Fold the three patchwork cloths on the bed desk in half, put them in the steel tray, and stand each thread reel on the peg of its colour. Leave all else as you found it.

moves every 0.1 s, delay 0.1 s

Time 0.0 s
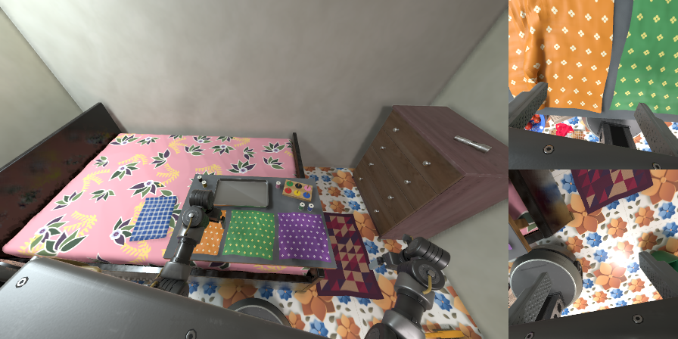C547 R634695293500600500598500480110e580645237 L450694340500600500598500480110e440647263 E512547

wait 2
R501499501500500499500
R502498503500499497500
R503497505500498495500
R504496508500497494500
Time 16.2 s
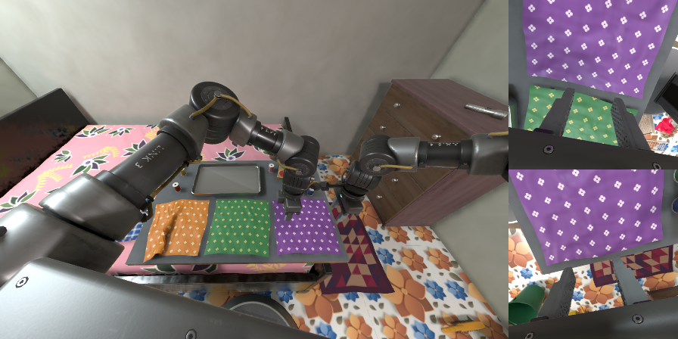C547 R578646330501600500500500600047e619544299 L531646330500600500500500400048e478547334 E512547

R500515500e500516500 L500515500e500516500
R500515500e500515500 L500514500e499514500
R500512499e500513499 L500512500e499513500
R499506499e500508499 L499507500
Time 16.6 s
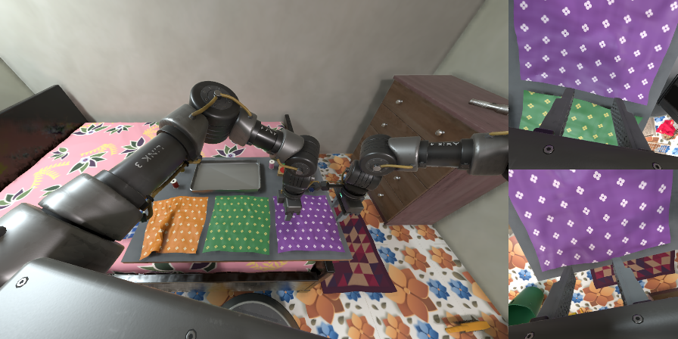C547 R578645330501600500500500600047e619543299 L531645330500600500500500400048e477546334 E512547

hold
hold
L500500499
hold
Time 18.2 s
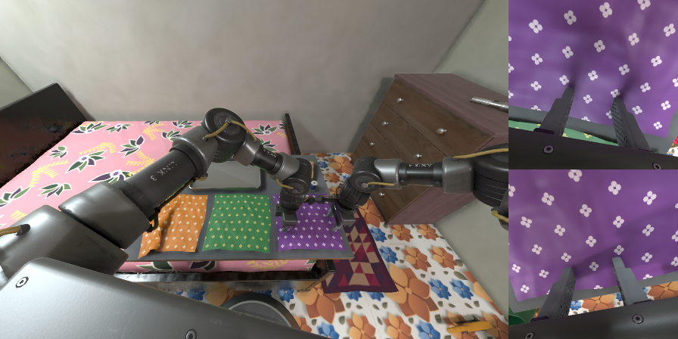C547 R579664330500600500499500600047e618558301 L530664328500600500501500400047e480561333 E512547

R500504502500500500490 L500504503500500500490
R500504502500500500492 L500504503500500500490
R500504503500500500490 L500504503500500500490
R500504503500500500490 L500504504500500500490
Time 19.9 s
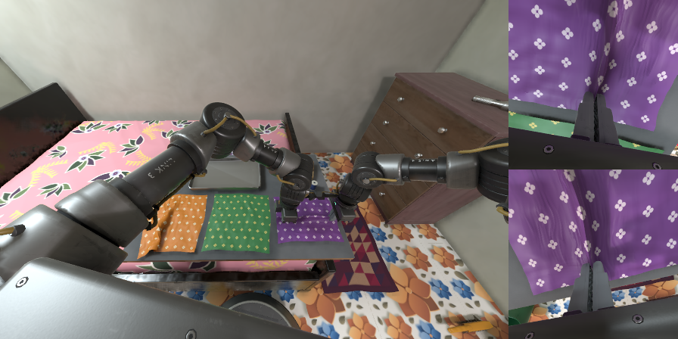C547 R579657333500600507498493600002e620550299 L530657332500600507502507400002e479552333 E512547

R499454524512499500500e508471492 L499454524513500500500
R500458531512500500500e504474494 L500459531513500500500
R500464535512500500500e501479496 L500464535512500500500
R500474533510500500500 L499474533510500500500
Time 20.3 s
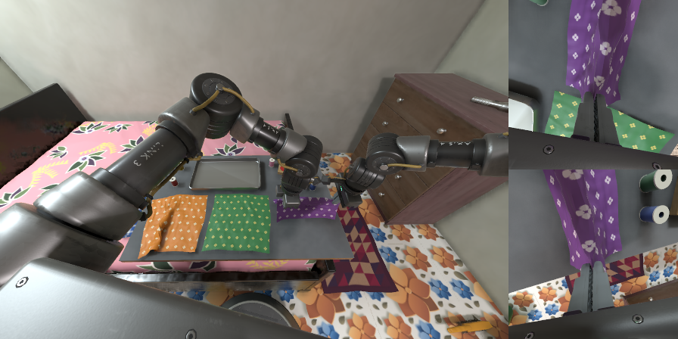C547 R579639345499597524498476597002e622540297 L530639344500597524502524403002e479538332 E512547

R499485527507500500500 L499484528508500501500
R499498514505500500500 L500497514
R500508499 L500508498502500500500
R501514484 L500515484
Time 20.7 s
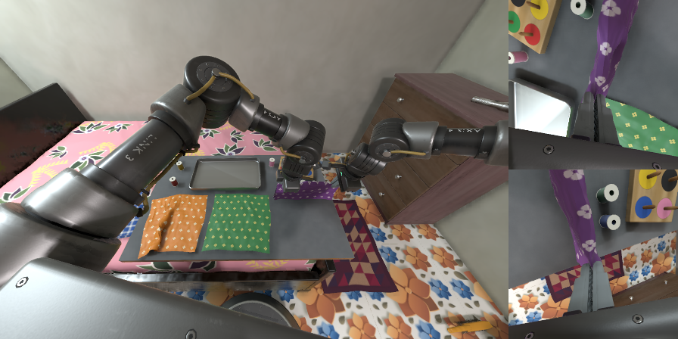C547 R579634353499594533498467594002e622540297 L530634352499594533502533406002e479537332 E512547

R501516475 L501517475501500500500
R500518467 L500518468
R501519464 L500519463e514511494
R501521461 L500520461e517512492
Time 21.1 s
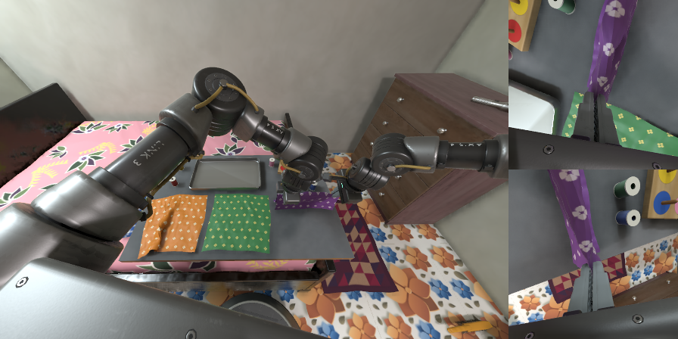C547 R579641343499594534498466594002e626544294 L530641341499594534502534406002e483542330 E512547

R501523460 L501523460e520517490
R500526460 L500526460e519522490
R500528462 L500528462e521525488
R500529465 L500529465e519526487
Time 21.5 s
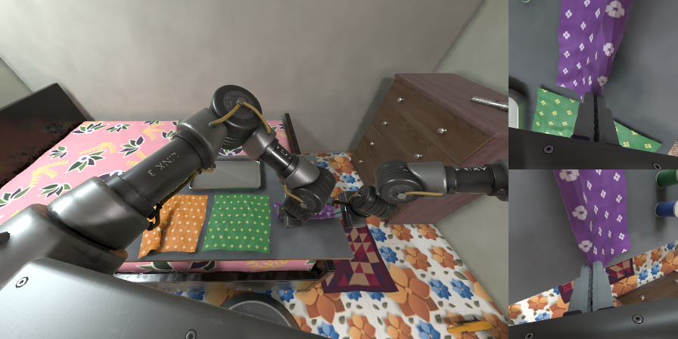C547 R579651326499594534497466594002e631553291 L530651325499594534502534406002e492551326 E512547

R501527470e511533487 L500527469e518525487
R501522477 L500521477e513520489
R501514485500500500514 L500514486500500500514e508512493
R500508492 L499508493
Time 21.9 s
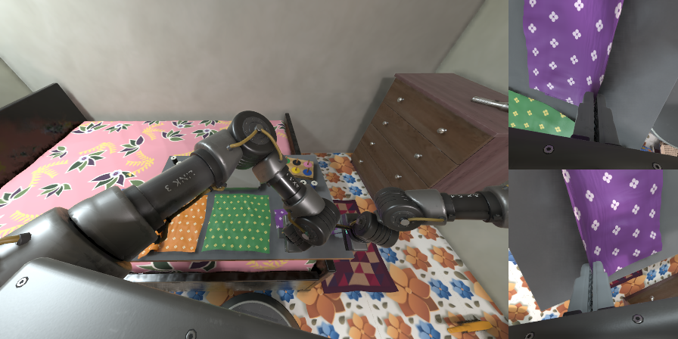C547 R579662315499594534498466594002e634563287 L530661313499594534502534406002e497559322 E512547

R499503497 L499503497
hold
hold
hold
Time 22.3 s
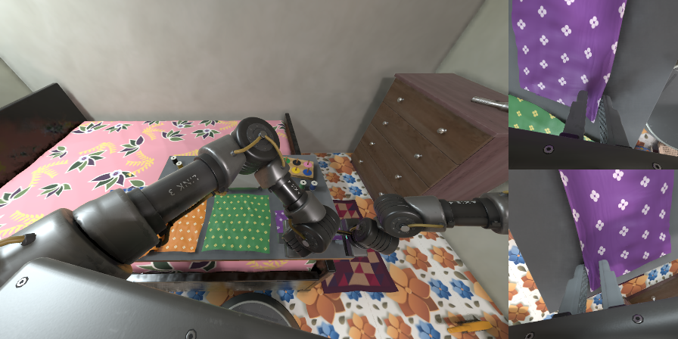C547 R580663313499594534497466594016e634564286 L530663312499594534502534406016e498559321 E512547

hold
hold
R500494499 L499494499
R499487498500501500500 L499487499500501500500
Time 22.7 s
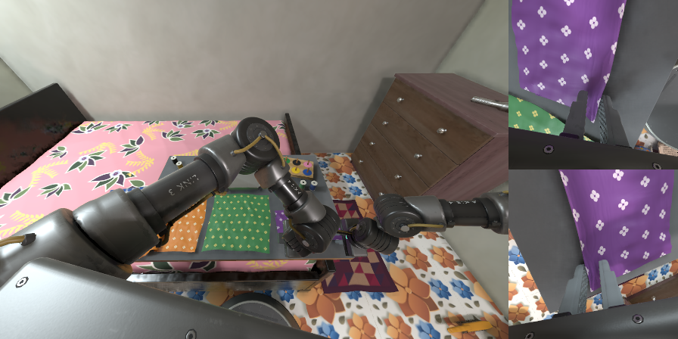C547 R580662313499594534497466594016e634563286 L530662312499594534502534406016e498559321 E512547

R493480499499503501500 L496481504499503500500
R486478503498507501507 L491478513497506501507
R476482510495511501500 L484483526495511502500
R468488516493515502511 L479489538494515502512
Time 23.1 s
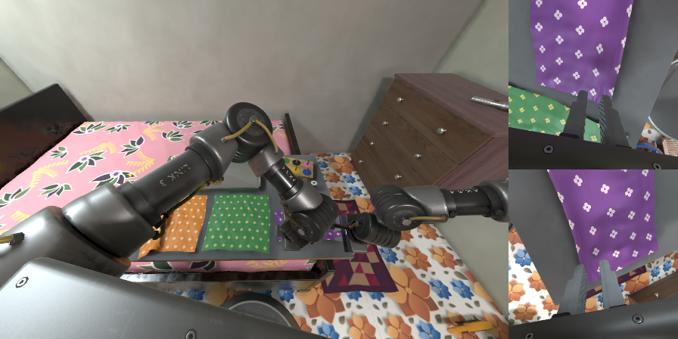C547 R574654315500595531507469595023e627556294 L527654317500595531493530405023e490551328 E512547

R464492519493517503500 L476493545493517502500
R463493519493518503504e456489529 L475493546493518503505e448485524
R462494518492518503500e457490525 L475493546493518503500e453486518
R462494519492518503506 L475493545493518503505e459487513
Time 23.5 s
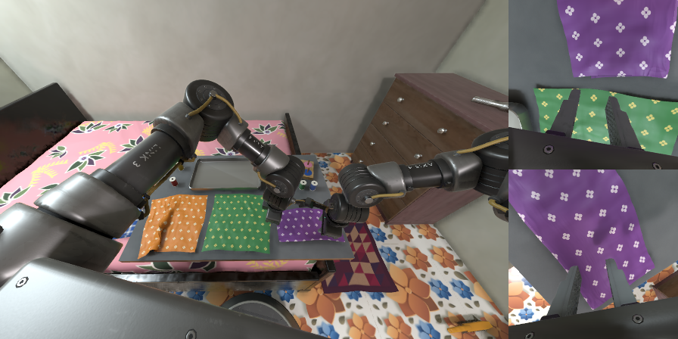C547 R559651322503598520532480593032e609552306 L517651336503598520468520407033e469545337 E512547

R462494520493518503500 L474494547493518503500
R462494519493517503504 L475495546493518503505
R462493519493518503500 L475494547493518503500
R463493519493518503505 L475494545493518503504e480501504
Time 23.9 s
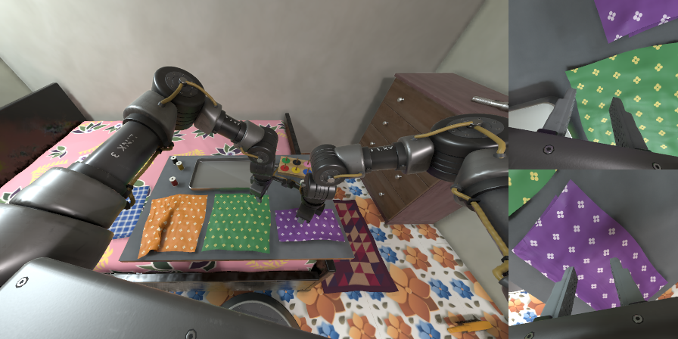C547 R543648330503600509556491582042e593551312 L506648355503600509445509417043e456542340 E512547

R467494517494516503500 L477494540494516503500e487505503
R472496514495512503500 L481495533495513502500e493508502
R481497509497508502500 L488497522497509501500e498508501
R491498505499504501500 L494498511498505501500
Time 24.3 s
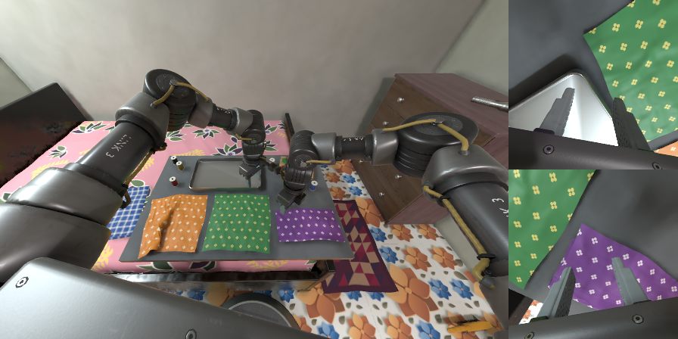C547 R531646336500600501570500571047e582552315 L498647369501600500430501429047e452544341 E512547

R498499501500502500500 L498499503
R500500500
hold
hold
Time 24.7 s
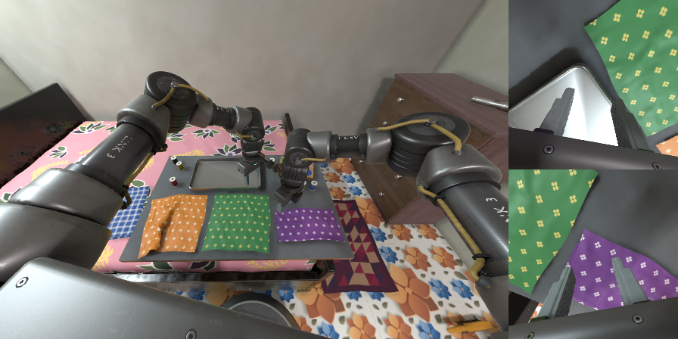C547 R530646337500600501572500570047e581552315 L497646370500600500429500430047e452545341 E512547

hold
B500500503
B500500511
B500500522
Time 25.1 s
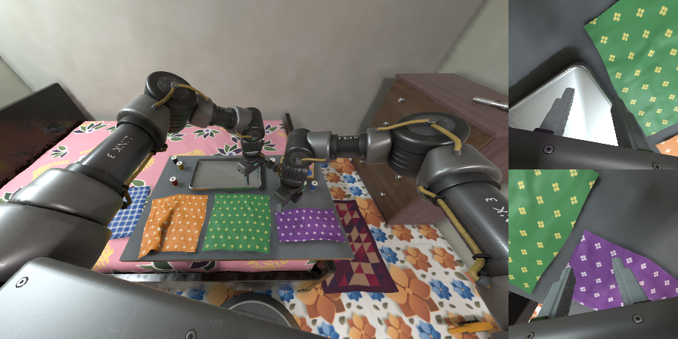C547 R530646337500600501572500570047e581552315 L497646370500600500429500430047e452545341 E512547

R498500500 L498500500 B500500534
B500500545
L498500500 B500500555
B500500562
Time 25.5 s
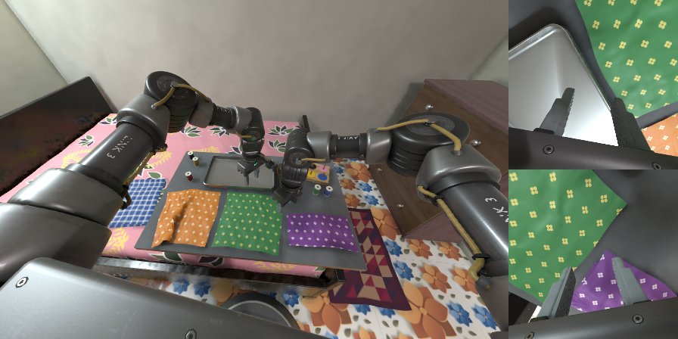C547 R530646337500600501572500570047e581552315 L497646370500600500429500430047e452545341 E512547

L499500500 B500500568
R499500500 B500500572
R499500500500499500500 B500500576
B500500577
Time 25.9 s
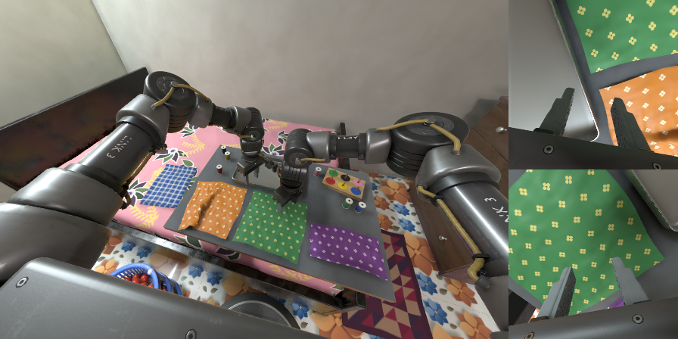C547 R530646337500600501571500570047e581552315 L496647370500600500429500430047e452545341 E512547

L499499499 B499500576
B499500573
R500499499 B500500568
B500500563
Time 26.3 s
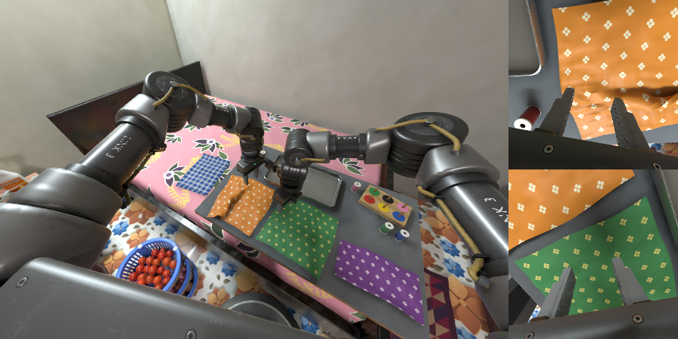C547 R530646337500600501571500570047e581552315 L496646370500600500429500430047e452545341 E512547

B499500554
R501500500 L501500500 B499500545
B500500535
L502500499 B500500523
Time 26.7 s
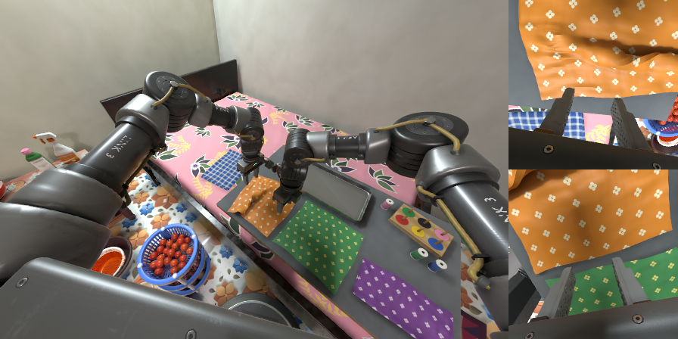C547 R530646337500600501571499570047e581552315 L497646370500600500429500430047e452545341 E512547

R502500500 L502500500 B500500511
R502500499500501500500 L503500500
hold
hold
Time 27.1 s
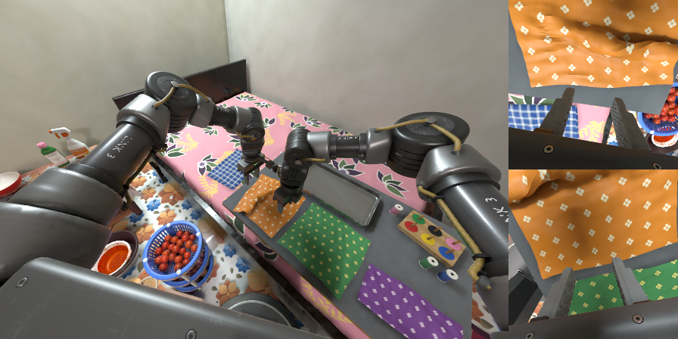C547 R530646337500600501572499570047e581552315 L497646370500600500429500430047e452545341 E512547

R500500500
hold
hold
hold
R500507499 L500506495500497500500
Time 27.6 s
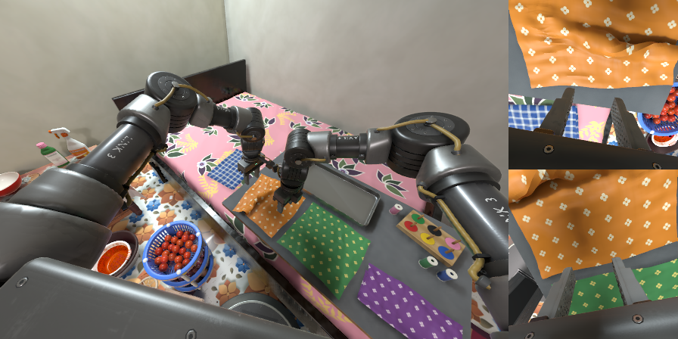C547 R530646337500600501572499570047e581552315 L497647370500600500429500430047e452545341 E512547

R500514499500499500500 L499514489500493500500
R500523499 L499524483500488500500
R500529499500498500500 L499529481500486500500
R500531498 L499530481500487500500
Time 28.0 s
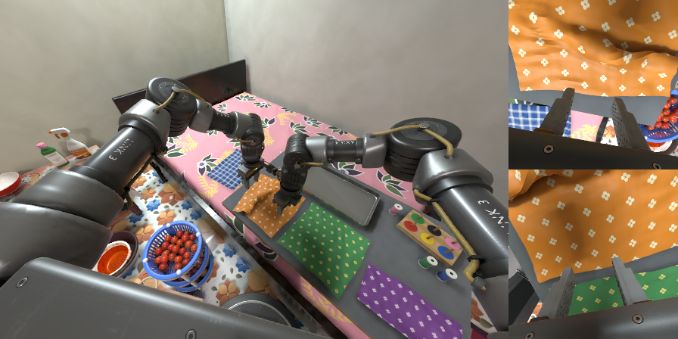C547 R530653336500600500571500571047e580559315 L497654365500600500438500422047e451552342 E512547

R500527499500499500500 L499526485500490500500
R500520499 L499520491500494500500
R500514499 L499514498
R500508500 L499507504500503500500
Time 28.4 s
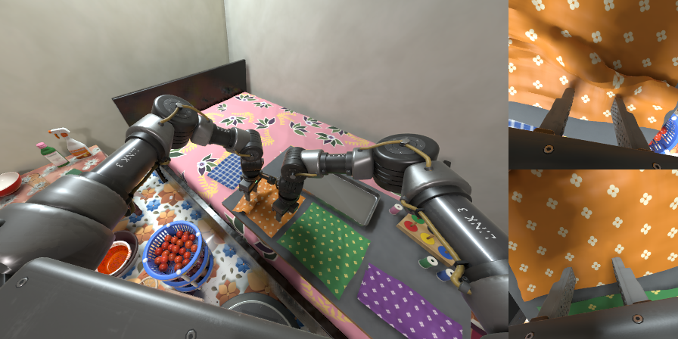C547 R530664336500600500570500572047e579566314 L497664360500600500448500415047e450559342 E512547

L499503507500506500500
L497503511500508500500
L496503514500509500500
L496503516500510500500
